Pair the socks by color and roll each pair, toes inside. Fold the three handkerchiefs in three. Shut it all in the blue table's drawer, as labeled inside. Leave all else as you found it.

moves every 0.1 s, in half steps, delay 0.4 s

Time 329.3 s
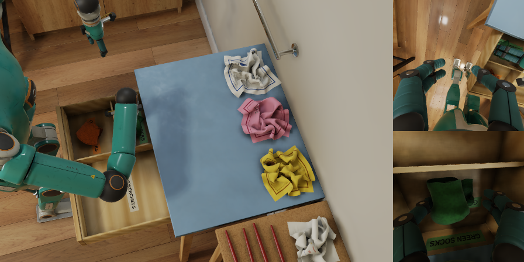C566 R456872424497599513474487596094t500444645i512555647m488555646e451810342 L427824473500600500551500414049t500534645i512468646m488467646e388731525

R500500500500500500500
hold
hold
hold
hold
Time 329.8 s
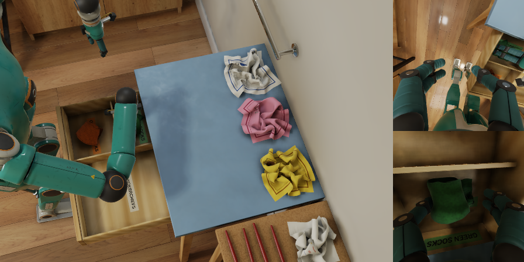C566 R456872425496599515474484595094t500444645i512555647m488555646e451811342 L427824473500600500551500414049t500534645i512468646m488467646e388731525

R501496498
R499490497
R500482496
R500478496
R500474496
R500472496498500499500
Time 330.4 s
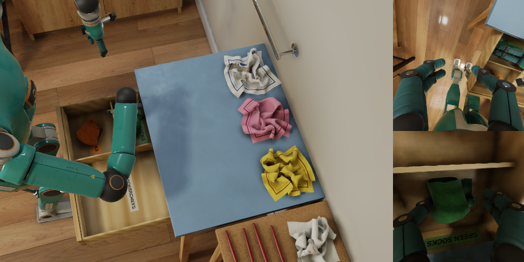C566 R456871425496599515474484595093t500444645i512555647m488555646e451811342 L427824473500600500551500414049t500534645i512468646m488467646e388731525

R499472497496500500500
R497472496494500499500
R496472498
R499472497496500498500
R497472496496500500500
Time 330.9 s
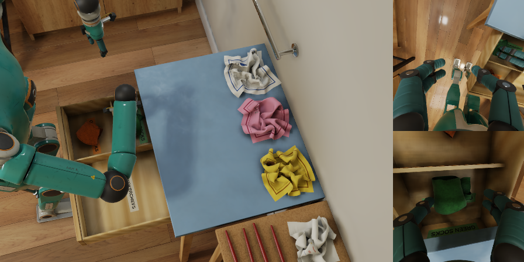C566 R455864424497599514474485595093t500444645i512555647m488555646e452808341 L427824473500600500551500414049t500534645i512468646m488467646e388731525

R496472498496500500500
R496472498496500498500e511478506
R496474495496500498500
R496476495496500500500
R497480496
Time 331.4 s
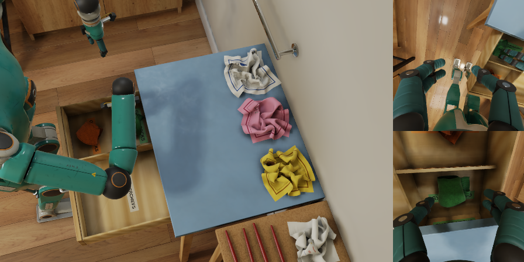C566 R455856423498599510474490596093t500444645i512555647m488555646e455803343 L427824473500600500551500414049t500534645i512468646m488467646e388731525

R498484499
R498490499498500499500
R500494500
hold
R500500500
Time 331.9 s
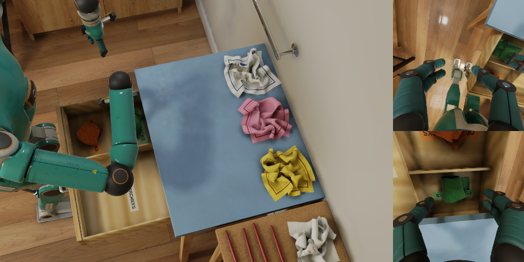C566 R454850422498600508474492596093t500444645i512555647m488555646e457799344 L427824473500600500551500414049t500534645i512468646m488467646e388731525

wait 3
R502490496498504499500t500511500i500492500m500491500 L498504487500504500500t500495500i500504500m500505500
R507476492497512501500t500515500i500488500m500488500 L497510473500506500500
R513460489496520500500t500512500i500488500m500488500 L494520456500510500500t500495500i500504500m500505500
R517452486494526499500t500505500i500488500m500488500 L494528444498512499500t500499500i500500501m500501500e548496462
R523452487492530498500t500502500i500488500m500488500 L495534438498514499500t500496499i500503500m500503500e557502454
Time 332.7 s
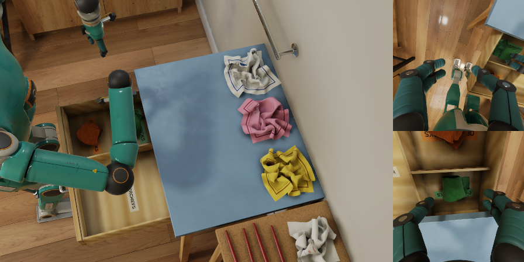C566 R454849422499600507474493596093t500445645i512555647m488554646e457798344 L427824473500600500550500414049t500534645i512468646m488468646e388731525

R528462486491532500500t500503500i500488500m500488500e511462501 L496538436500516500500t500498500i500503500m500502500
R533470486495532502500t500507500i500488500m500488500e510458494 L499542440500516500500t500497500i500502500
R541476488498532499500t500511500i500488500m500488500e506466489 L499542443498514499500t500501500m500500501
R547480494500532500500t500512500i500495500m500495500 L499546447498512499500t500501500i500501500m500500501
R553484495500534500500t500512500i500495500m500495500 L502550451500510500500m500501500
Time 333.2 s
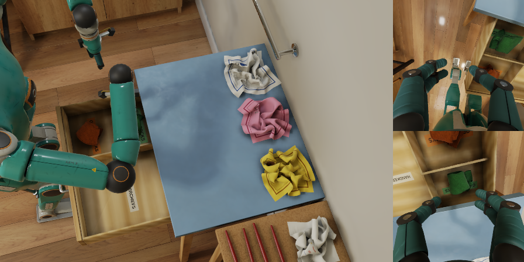C566 R458838419500600502496498600061t500458646i512536647m488536646e459790344 L426831459500600500541500409037t500527645i512472647m488473646e402732514

R562486500500532500500t500502499i500497499 L502548458500508500500m500500499
R567486503500532500500t500504499i500493499m500493499 L503544465498506499500
R563490502500528500500t500502500i500499500m500499500 L504534477498506499500
R555494503501524498500t500505499i500498499m500499499 L503522486
R544498503501518498500t500502500i500502500m500502500 L500510491
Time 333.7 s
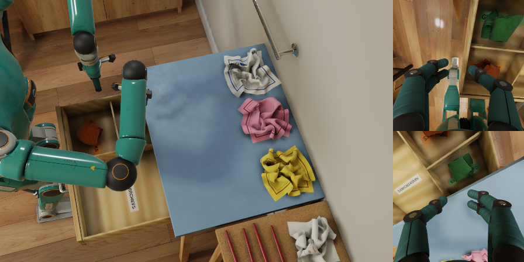C566 R471832416500600500527500596034t500473646i512524647m488524647e460785344 L426844445500600501530501405036t500527645i512474647m488474647e416739500

R530500503501512498500i500499500m500499500
R517500502500506500500t500503500i500497500m500497500
Rt500507498i500494499m500494499
Rt500500501i500502501m500502501
Ri500504501
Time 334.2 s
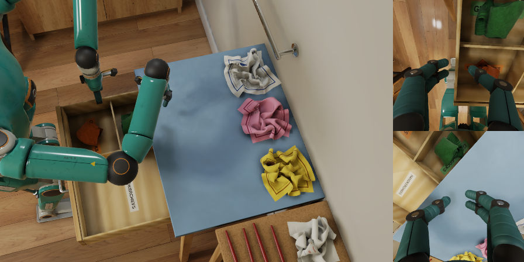C566 R485830416500600500548500588027t500476645i512521646m488521646e461783347 L426850440500600500526500404036t500527645i512474647m488474646e420744496

Rm500504501 L500502500t500496500i500504500m500503500
L502508501i500505500m500504500
L501516503t500496500i500505500m500504500
L499528502t500497500m500504500e508512493
L497536501m500501500
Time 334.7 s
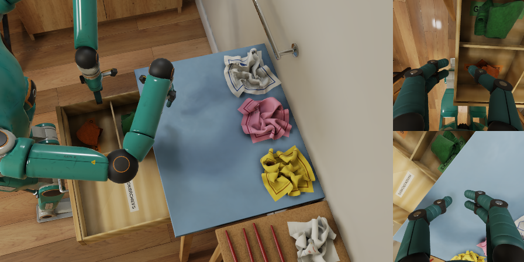C566 R487830417500600500549500587025t500478645i512520646m488520647e461783348 L426850440500600500526500404036t500527645i512474647m488474646e420744497

L499536502t500495499i500504499m500503500
L499532502t500499500i500501500m500500501
L499524502t500497499i500503499m500503499
L500516500t500501500i500499500m500501500
L500508500t500501501
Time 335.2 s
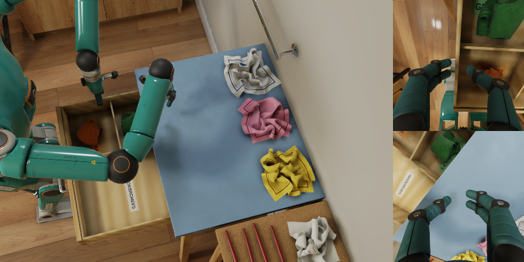C566 R487830416500600500549500587027t500477646i512522647m488522647e461783348 L426857441500600500527500404025t500522645i512479647m488479646e422749495

hold
hold
hold
Lt500496500i500503501m500504500
Lt500495500i500504501
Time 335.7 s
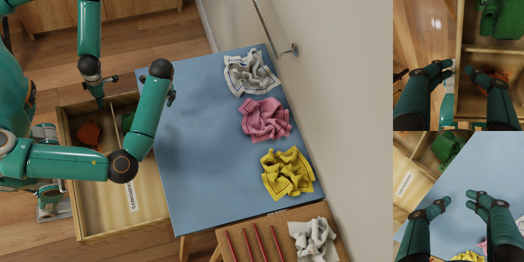C566 R487830417500600500549500587027t500477646i512522647m488522647e461783348 L426861441500600500527500404023t500521646i512480646m488480646e423752495

Lt500495500i500504500m500504500
Lt500495500i500506500m500504500
Lt500495500i500506500m500504500
Lt500495500i500505500m500505500
Lt500495500m500505500
Lt500495500i500500499m500502500
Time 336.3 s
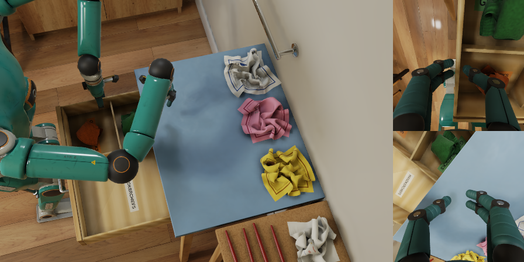C566 R487830417500600500549500587027t500477646i512522647m488522647e461783348 L426861441500600500527500404013t500515646i512485647m488485646e423752495

Lt500499499i500502499
Lt500489494i500511496m500509496
Lt500480488i500519492m500517492
Lt500474484i500523489m500522489
L500500500
hold
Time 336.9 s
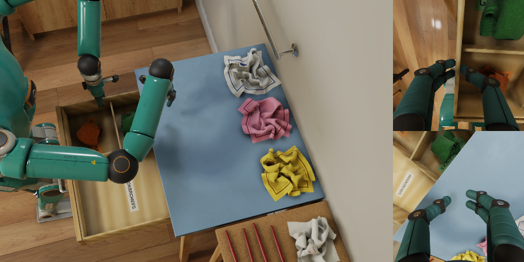C566 R487830417500600500549500587027t500477646i512522647m488522647e461783348 L426861441500600500527500404003t500509645i512489647m488488646e423752495

hold
L506500501
L511500504
L521498507
L534500509
L545500513
L547498514
L547500514
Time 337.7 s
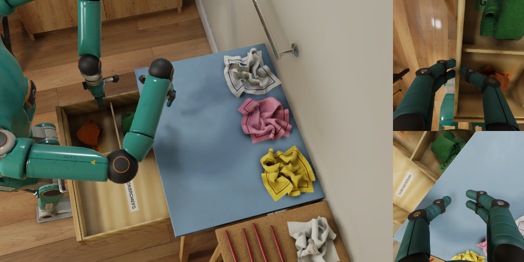C566 R486830416500600500549500587027t500477646i512522647m488522647e461783348 L427862441499600500526500404001t500508644i512490646m488489646e423752495

L547500514
L547500514
L545500513e499498502
L542500514
L539500512
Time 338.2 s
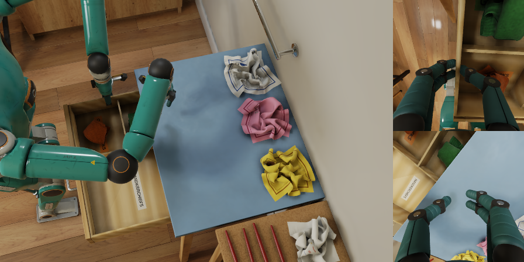C566 R486830416500600500549500587027t500477646i512522647m488522647e461783348 L435862443499600500526500404001t500508644i512490646m488489646e422753496

L531500510
L526500510
L521500507501500498500
hold
hold
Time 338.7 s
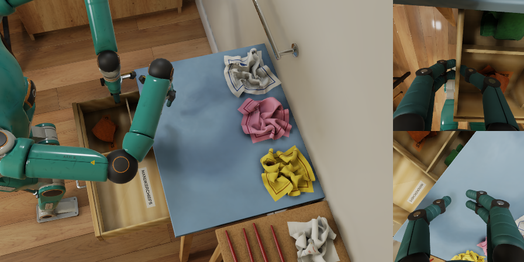C566 R486830416500600500549500587027t500477646i512522647m488522647e461783348 L442862445499600500526500404001t500508644i512490646m488489646e422754497

hold
hold
hold
hold
hold
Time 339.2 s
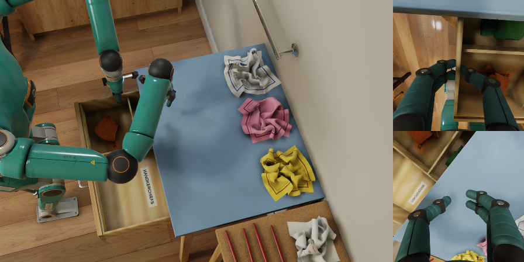C566 R486830416500600500549500587027t500477646i512522647m488522647e461783348 L443862445499600500526500403001t500508644i512490646m488489646e423754497

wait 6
L507500504t500482490i500515493m500515493
L504500502t500495498i500505499m500505499
L504500502t500501500i500499500m500499500
Lt500502500i500498500m500498500
Lt500503500i500497500m500497500
Lt500504500i500496500m500496500
Lt500511500i500491500m500491500
hold
hold
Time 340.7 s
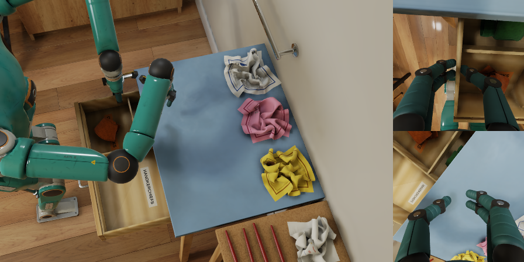C566 R487830417500600500549500587027t500477646i512522647m488522647e461783348 L443861445500600500526500404006t500511645i512488647m488488646e422754497

hold
R504500502501502498500 L500484500
R507500504501504498500 L500468500500498500500
R512500507500508500500 L502452501500496500500
R515502510500510500500 L503442504500492500500
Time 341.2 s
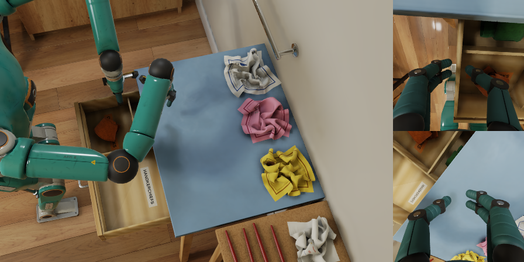C566 R487830417500600500549500587027t500477646i512522647m488522647e461783348 L443862445500600500526500404026t500522645i512479647m488479646e422754497

R518502512501510498500 L509440505500484500500e482456508
R518502512501510498500e501494514 L516446509500474500500
R518502512501510498500 L525452513500468500500
R520498513501510498500 L536454517500468500500
R518506512500512500500 L539464524501468503500
